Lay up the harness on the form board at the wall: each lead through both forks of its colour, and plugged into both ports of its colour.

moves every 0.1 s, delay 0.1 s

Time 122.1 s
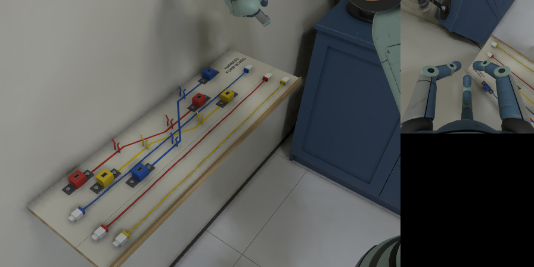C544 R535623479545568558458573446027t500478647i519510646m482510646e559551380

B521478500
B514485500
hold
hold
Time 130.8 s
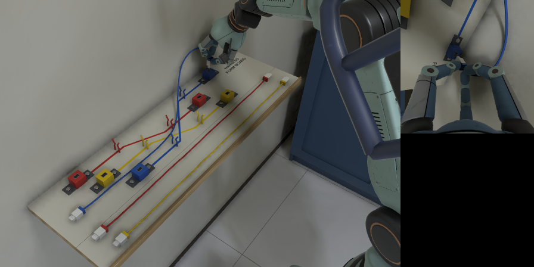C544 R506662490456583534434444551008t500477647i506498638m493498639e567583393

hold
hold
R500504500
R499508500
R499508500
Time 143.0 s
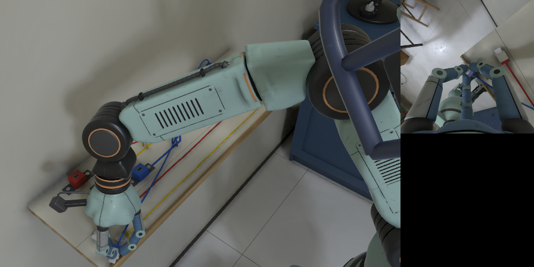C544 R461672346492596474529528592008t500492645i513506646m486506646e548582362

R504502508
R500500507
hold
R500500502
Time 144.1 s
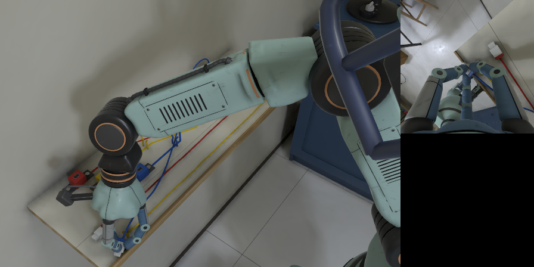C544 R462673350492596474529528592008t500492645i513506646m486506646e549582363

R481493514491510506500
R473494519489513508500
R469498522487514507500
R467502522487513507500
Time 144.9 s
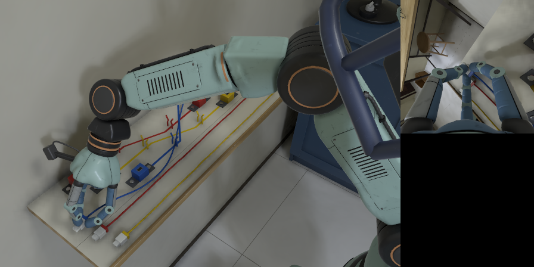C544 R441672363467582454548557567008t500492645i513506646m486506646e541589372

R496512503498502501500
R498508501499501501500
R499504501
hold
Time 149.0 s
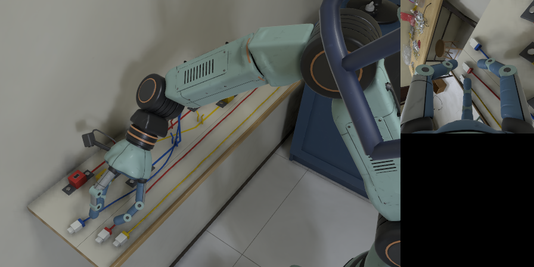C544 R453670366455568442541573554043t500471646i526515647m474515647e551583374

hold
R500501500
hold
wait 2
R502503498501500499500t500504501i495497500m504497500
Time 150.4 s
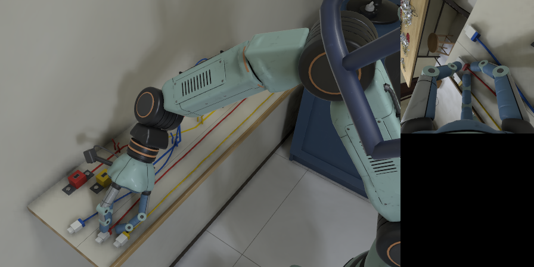C544 R456678363461574446543567560020t500479647i516506645m485506644e550584373

R499506498i504507503
Ri505508504m494508504
Ri505509504m493509504
Ri491499501m508499501
Ri479492487m518492490
Ri481493487
Ri487495489m512496492
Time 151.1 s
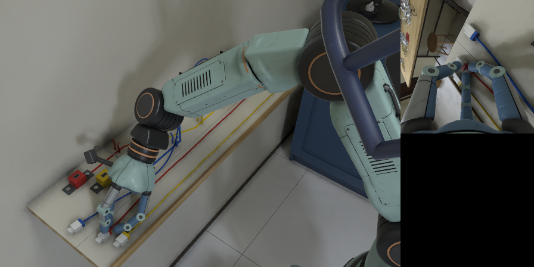C544 R456679363461574446543567560009t500479647i507502642m492502643e549584373

Ri487497491m511497494
Ri486496490m512497494
hold
Rm513497493
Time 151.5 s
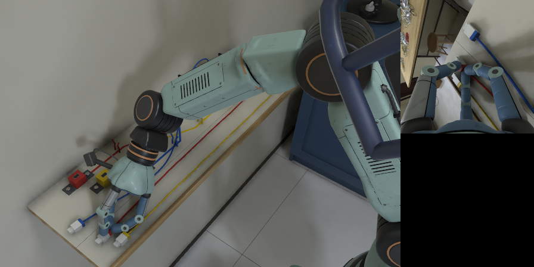C544 R456679363461574445543567560007t500478647i506499639m494500640e549584373

Rt500502499
Rm513497494
hold
hold
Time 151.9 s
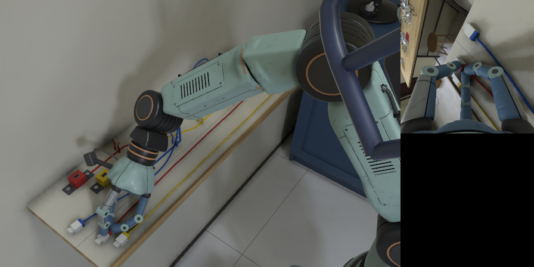C544 R456679363461574445543567560007t500478647i506499639m495499640e549584373

R500497500501500500500
R500492501502499501500
R498486502506497503500
R496481504510494505500m513496493
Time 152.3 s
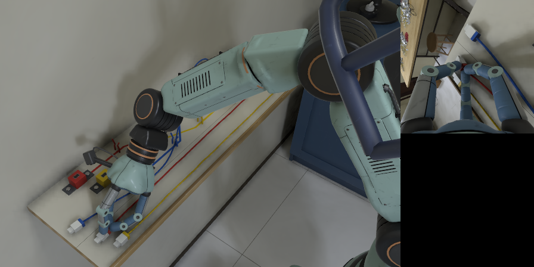C544 R456678363461575446543566562006t500478647i507498640m495498641e550583373

R493478509516490507500m514496492
R489476514521486509500m514495492
R486477518526482510500
R484479521529480510500
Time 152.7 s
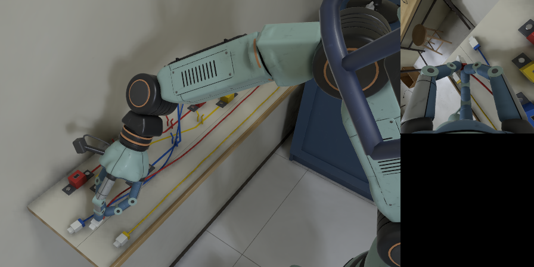C544 R453669367460582458526554580007t500478647i507497639m496498641e554581370

R489487514519487507500
R496496505507496502500
hold
R500501499500500500500
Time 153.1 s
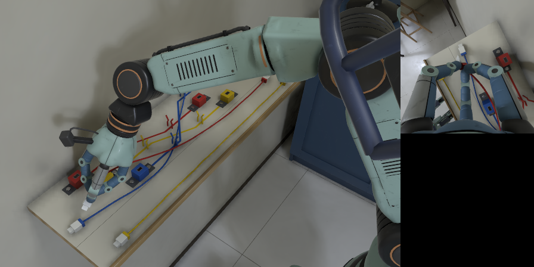C544 R448663373458587474504530595007t500478647i508497640m496497641e554580369

hold
hold
R500500500
R498498502503498501500
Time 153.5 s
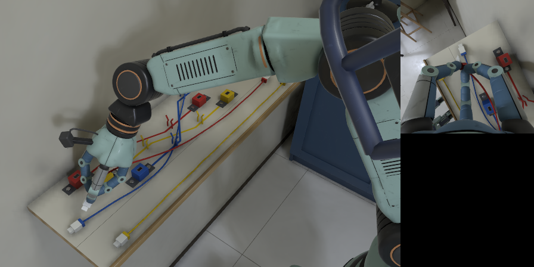C544 R448663373458587474504530595007t500478647i508497640m496497641e554580369

R492492510514489503500
R486487518525481505500
R484487520531478504500
R484491518532477503500
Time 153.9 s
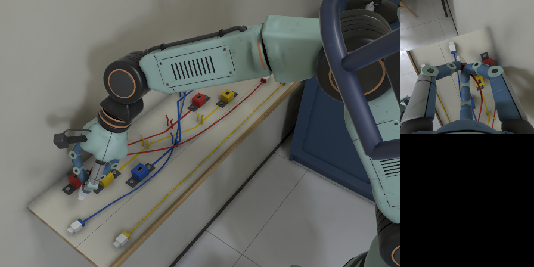C544 R444659379457590489484505599007t500478647i508497640m496497641e553580368

R484496516532477501500
R485499515532477499500
R485502514531479497500
R486504513527482496500
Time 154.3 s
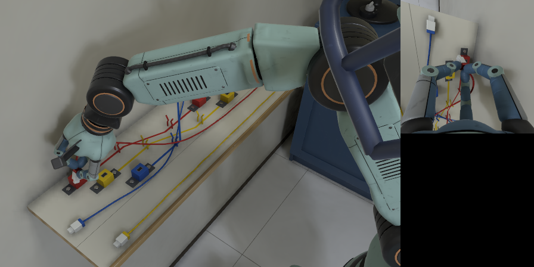C544 R437658387456588517451461578007t500478647i508497640m496497641e550582366

R489506511521486496500
R491506510516490496500
R494505507509494498500
R497505504504497499500
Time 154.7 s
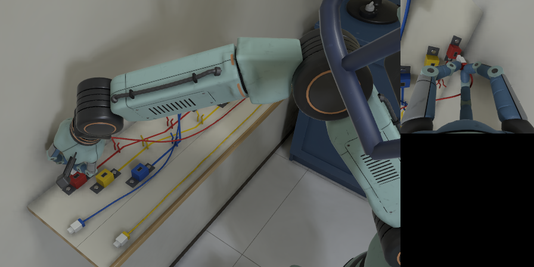C544 R432660392456584533435445553007t500478647i508497640m496497641e544585365

hold
R500501501
hold
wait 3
R500501500500503499500
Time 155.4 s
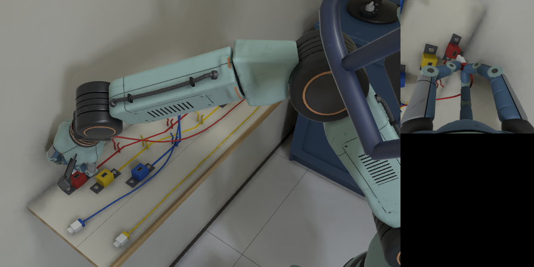C544 R432661393456583534434444551007t500478647i508497640m496497641e543586365

R499502500501507498500
R498503500503512496500
R498503501503515495500
R499504500503513496500
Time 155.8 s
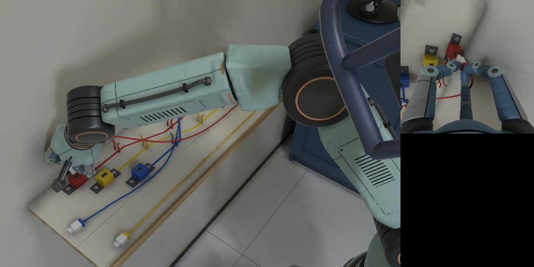C544 R432662393463584540438446556007t500478647i508497640m497497641e540588364

R500503500503510498500
R500501500502505499500
hold
hold
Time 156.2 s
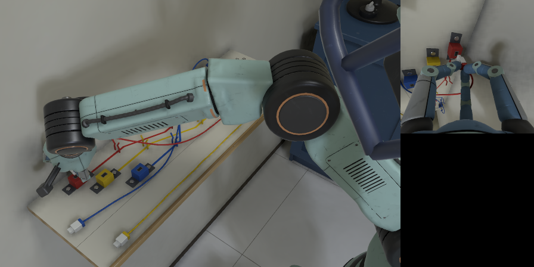C544 R432663393473584548445446563007t500478647i508497640m497497641e534592362

hold
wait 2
R500503500
R501506499
R501507499
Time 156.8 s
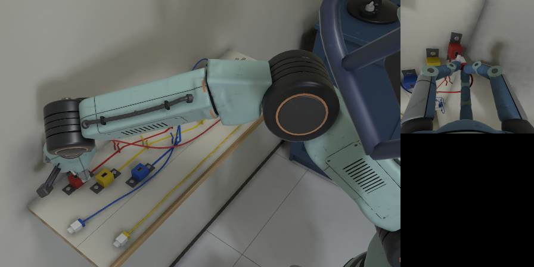C544 R432664393473584548444446563007t500478647i508497640m497497641e534593362

R500506499500499500500
R500505500500495500500
R500506500501491499500
R500508500501491499500i484498489m514495491
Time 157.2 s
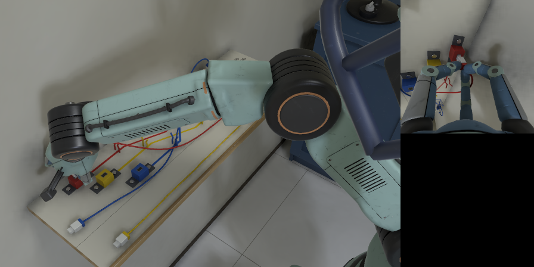C544 R432666393470583547441445560007t500478647i508497639m497497641e535592362

R500511500501494500500m515495491
R500512500501496500500i483497489
R500514500
R499513501
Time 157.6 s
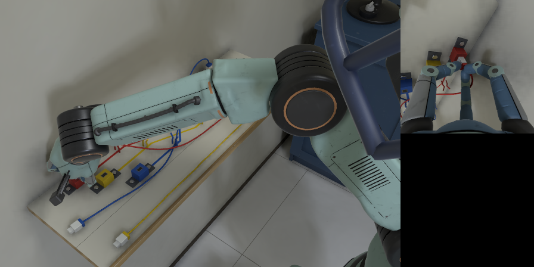C544 R432668393466582545437444554006t500478646i508498639m497498641e536591362

R499515501
R499516501
R499514501
R499509501
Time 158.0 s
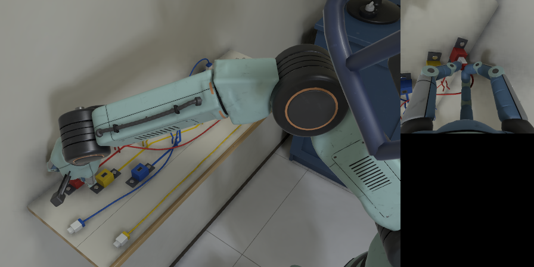C544 R432668392465582546437444554005t500479646i508499639m497499641e536591362

R499504501
R499503501
R499503501
Ri482496488
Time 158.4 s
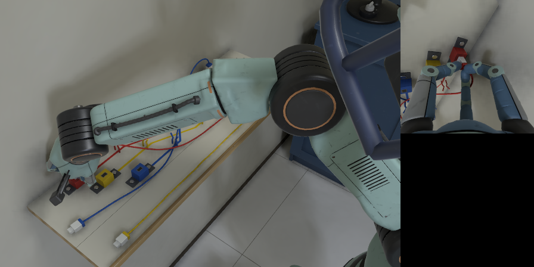C544 R432668393466583545437445554006t500479646i508497639m497497641e537591362

Ri482496487
Rt500497500i502506502m497505501
R500503500t500496500i518519508m475519506
Ri521521509m472522506
Rt500499500i521519508m476519505
Ri504503501
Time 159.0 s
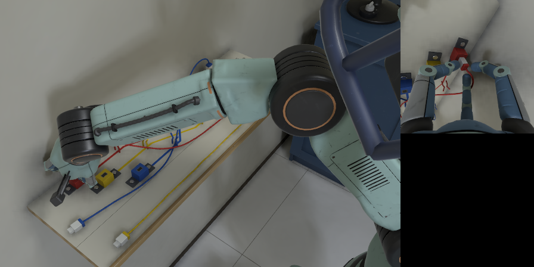C544 R432668393467583545436445554031t500475646i520512646m480511646e536591362

R500499500i496496499m495504501
R500498499i494494498m499501501
R502497497m502499501
R505495493m504497500
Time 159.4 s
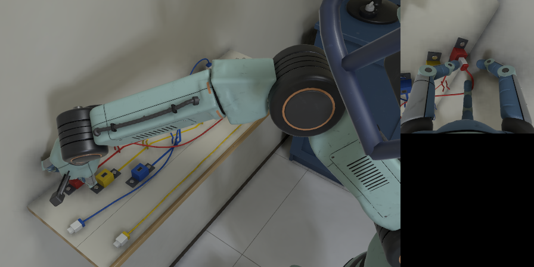C544 R432668393467583545436445554043t500475646i524514647m469520647e536591362

R509490488i499499500m506495500
R512486485m507495499
R514481488499497498500m506496499
R515476494498494497500m504497499
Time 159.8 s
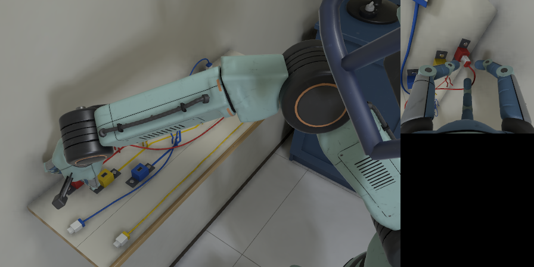C544 R436664388466583545437445554037t500475646i522513647m475515647e540587361

R518476508498492497500
R523481523498491496500
R528488537498491496500
R533495546498491496500
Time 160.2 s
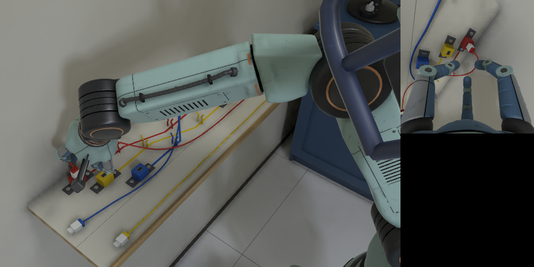C544 R444654391465585539428449547034t500475646i522512647m479513647e550581363

R536498551498491496500
R537499552498492497500
R538500552498492497500
R538500552498491497500
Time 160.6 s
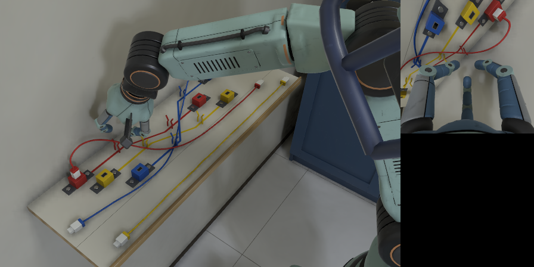C544 R459653412465588532420454539034t500475646i522512647m479512647e562576368

R537500552499491497500
R536501551499491497500
R536500551499491497500
R537500552499491498500
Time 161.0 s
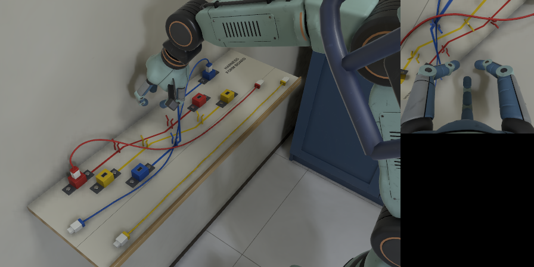C544 R475653435464590524414458529034t500475646i522512647m479512647e567575371

R536502551499491498500
R534503549499490498500
R529506541499491498500
R523507533499492499500
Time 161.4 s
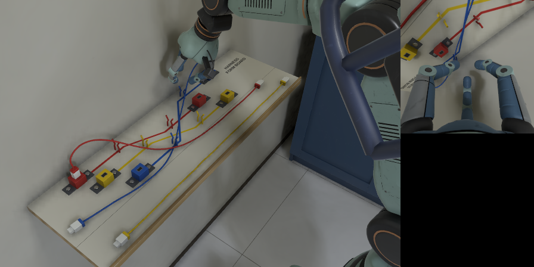C544 R491654457463591517410460517034t500475646i522512647m479512647e567578380

R515507521499494499500
R508506511500496499500
R503504504
hold
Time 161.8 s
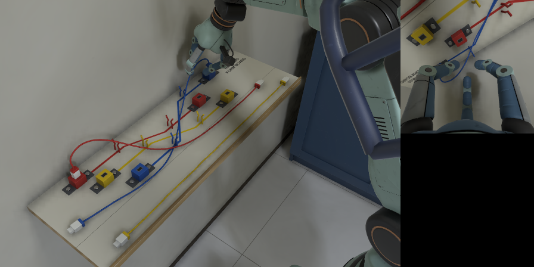C544 R498657467463592512408462509034t500475646i522512647m479512647e566581387

R500500500500500500500
hold
hold
hold
R497507501503495505500t500505500i495497500m504497500
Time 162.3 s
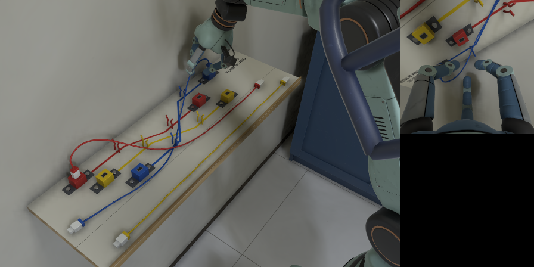C544 R498657468463592512408462509034t500475646i522512647m479512647e566581387

R495515503505491510500
R493521505508489513500t500505500i495497500m504498500
R491524506509488513500t500505500i495497500m505498500
R491522505506492508500t500505500i495497500m505498500
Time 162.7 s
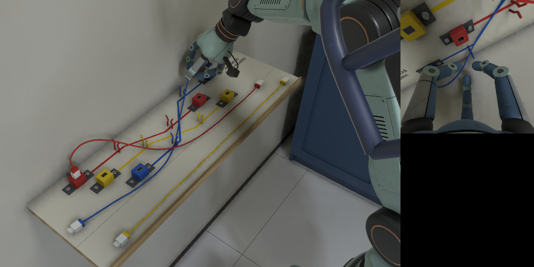C544 R495663469448584514415448493023t500480646i517509647m483510647e566581388

R493516504503497503500t500505500i495497500m505497500
R495507501t500505500i495497500m505497500
Rt500505500i496498500m505497500
Rt500503499i495497498m504497498
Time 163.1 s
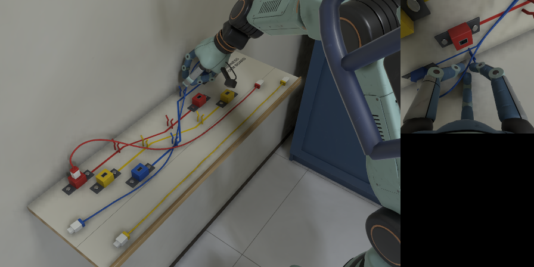C544 R492669471443581514418445486010t500487646i511506647m489507647e565583391

Rt500511495i485491491m514491491
Rt500503499i496498498m504497498
Rt500506497i493496496m508496496
Rt500510495i488493492m513492492
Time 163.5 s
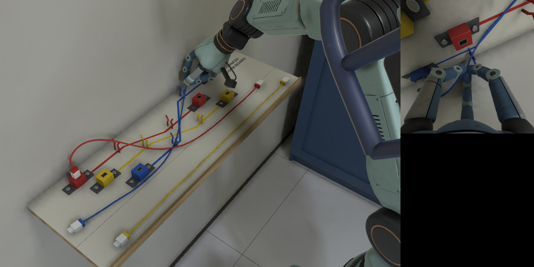C544 R492669470443581514418445486000t500490646i505503645m493504645e565583391

Rt500511494
Rt500509495i490493493m512494493
R501498499t500508496i491494494m510494494
R503494498m510495494
R503490497t500507497i492495495m509495495
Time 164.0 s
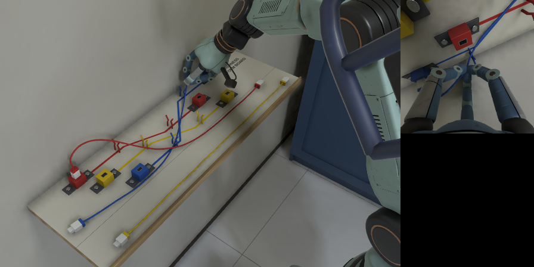C544 R493669470443581514418445486000t500491645i505503645m494503645e565583390

R502487498499501501500
R499488500496505502500t500506497i493496496m508495496
R496491503492510502500i494496496m507496496
R493496505487515503500t500505498i495497497m506497497
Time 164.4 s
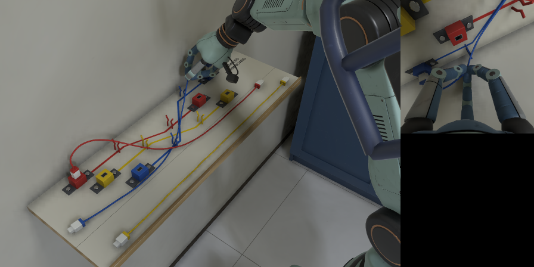C544 R493664470442580514418443491000t500491646i505503645m494504645e566581388

R492499506485518504500t500504498i496497498m505497497
R493499506487515504500t500503498i497498498m504498498
R495500504491510503500t500503499i498498499m503498499
R498500502496506501500t500502499i499499499
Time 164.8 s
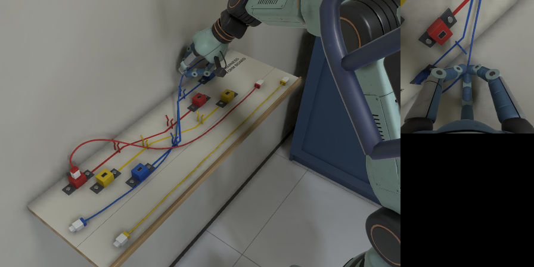C544 R490662472441580512422440521000t500491646i505503645m493504645e565583391

R500500500499502500500m503499499
R500499500t500502499i499499500m502499499
Rm501499499
Rt500502499i499500500
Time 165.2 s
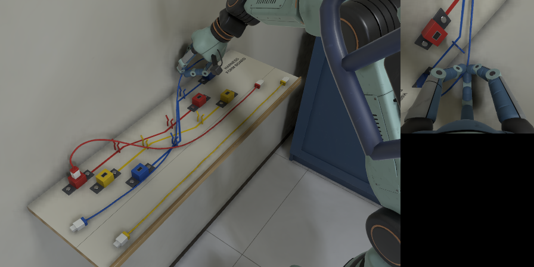C544 R490662472441580511424441527001t500490646i506503645m493504646e565584392

Ri500501500m501499499
Rt500501499
Rm501499500
Rt500501500
Rt500504499i497499499m503498498
R501501498i497498498m504497497
R503502496t500503499i498499499m503498498
R503506495t500502499m502498499
R502512496t500501499i500499500
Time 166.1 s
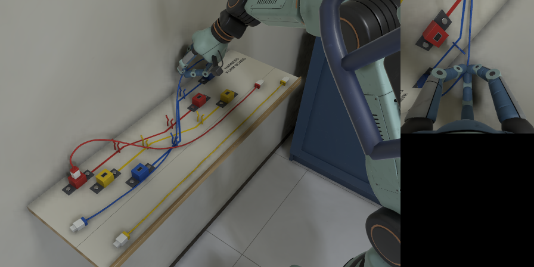C544 R490663471441580511424441527001t500490647i505503645m493505646e565583391

R502515499499500501500m501498499
R502517501498500501500
R504516504496501501500i500501500
R506515505492501501500
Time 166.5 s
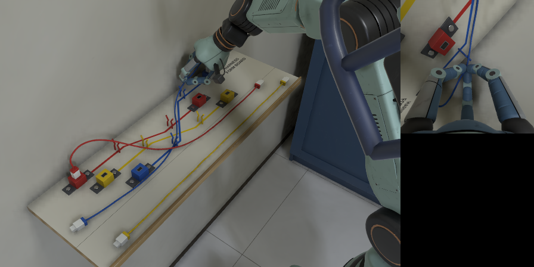C544 R491669471440580510425440528001t500490646i506503646m492505646e564584393

R505514505490502501500i499500500
R504514505489502501500m502498499
R504511505492501501500t500503499i498499499
R504507505t500502499
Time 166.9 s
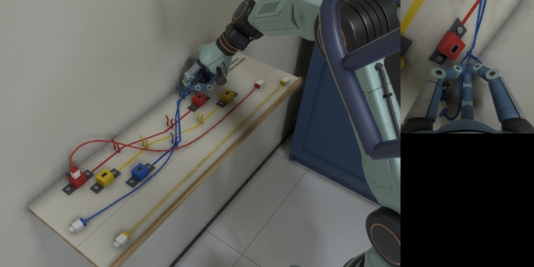C544 R493675473439580501427444538001t500490646i506503646m492505646e563589400

hold
Ri499500500
Rt500501500m501499500
Ri500501500
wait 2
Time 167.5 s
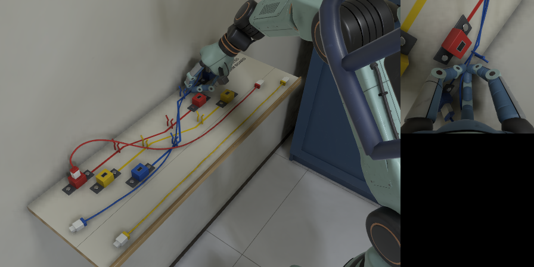C544 R494677474439579499427444539002t500490647i507504646m492505647e563590402

Rt500500499i501500500m500499499
Rt500494500i507504501m494503500
Rt500485500i515508501m486507500
Rt500482500i517510500m483509500
Rt500482501m485508500
Rt500483502m488506500
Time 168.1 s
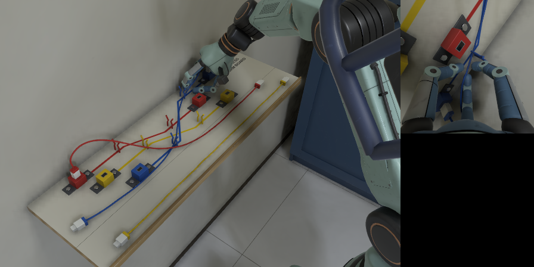C544 R494676474439579499427444539024t500483644i519510647m482511646e563590402

Rt500483503m492504500
Rt500483504
Rt500483505
R501503501t500482506
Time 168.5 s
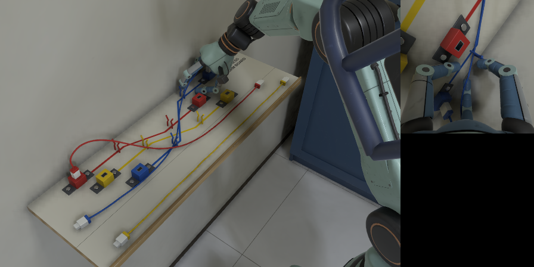C544 R494676474439579499427444539040t500477643i525514646m473515646e563590402

R501502501499500500500t500481506m497502501
R501501500t500480506m498502501
R501498500t500480505
R501492500t500480505m499502501
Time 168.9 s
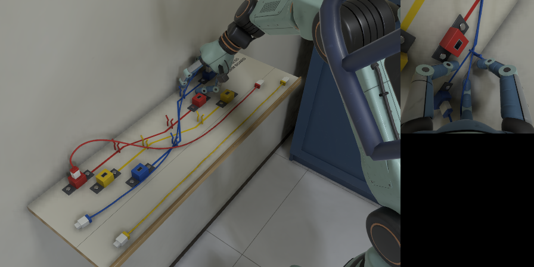C544 R494675474439579499427444540042t500474645i525514646m472515646e563590402

R500485500m500502501
R500477500t500490502m501502501
R501471499501500499500t500505499m502501500
R505469496503499498500t500514497m502501500
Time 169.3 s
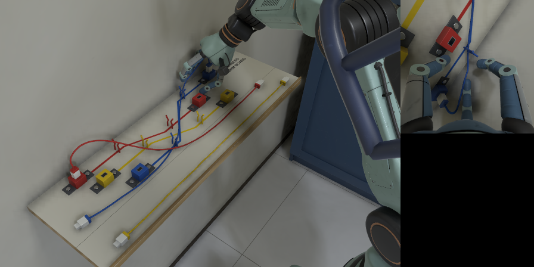C544 R494668474439579498427445540055t500455650i525514646m472516647e564588400

R511473492506496495500t500513497m502499499
R521480486511493490500t500508498m502498499
R529488482515489486500
R538496481519485481500t500502500
